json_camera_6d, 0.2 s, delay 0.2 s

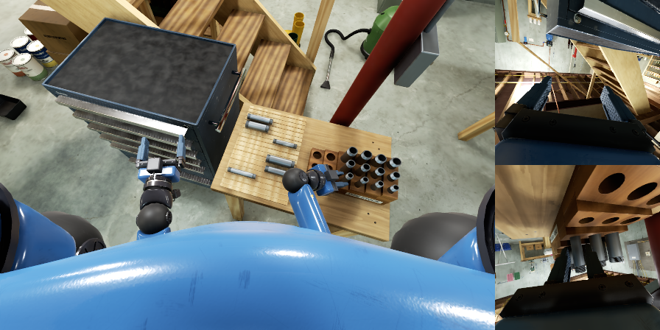R 330 52 733, 85 3 53, -22 -89 39, 29. L -244 -68 603, -9 -89 45, -100 8 -4, 94. Base. Head 0 66. Camera 1601, 0 -41 -91
{"right": {"position": [0.330, 0.052, 0.733], "rotation": [-0.485, 0.445, 0.752, -0.216, -0.895, 0.390], "gripper": 0.029}, "left": {"position": [-0.244, -0.068, 0.603], "rotation": [0.002, 0.455, 0.890, -0.996, 0.077, -0.038], "gripper": 0.094}, "base": [0.000, 0.000, 0.000], "head": [0.002, 1.149]}

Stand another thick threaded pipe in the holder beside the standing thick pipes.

{"right": {"position": [0.274, 0.017, 0.734], "rotation": [-0.716, 0.299, 0.631, -0.156, -0.949, 0.273], "gripper": 0.039}, "left": {"position": [-0.244, -0.067, 0.603], "rotation": [0.002, 0.455, 0.890, -0.996, 0.077, -0.037], "gripper": 0.094}, "base": [0.000, 0.000, 0.000], "head": [0.001, 1.149]}
